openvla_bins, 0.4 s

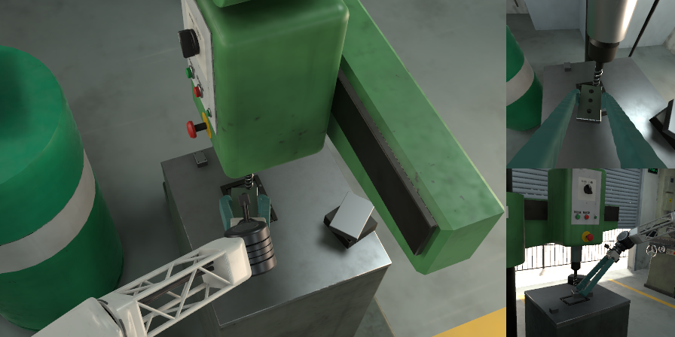R -22 97 1587, -4 -15 99, 100 -1 4, 69. Camera 1450, 1 -55 -84

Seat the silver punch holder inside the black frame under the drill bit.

134 111 147 128 100 85 71
